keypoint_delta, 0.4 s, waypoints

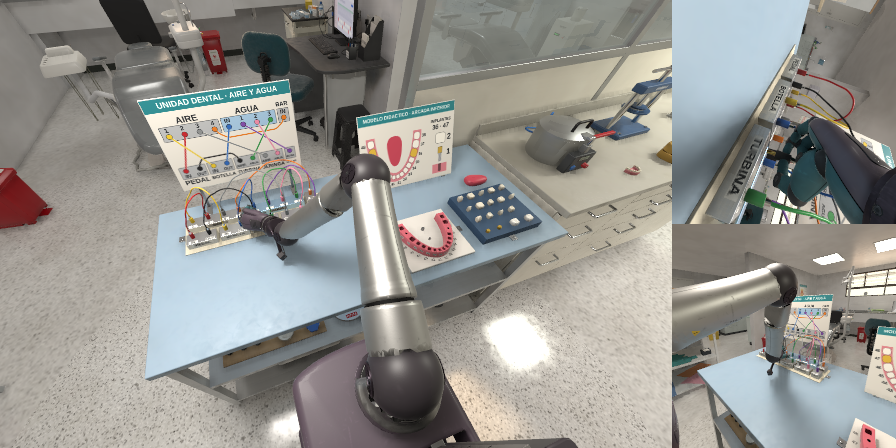R -291 724 650, -17 39 90, -98 -3 -17, 1, tips 18 35 106, 18 58 108, 6 45 62, -10 43 55, -22 42 51. Base. Camera 1605, 0 77 64, 100 0 0

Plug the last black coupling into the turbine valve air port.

R500508500496500499505500500t501508497i501493496m500500500r500501500l501499501 B500499500
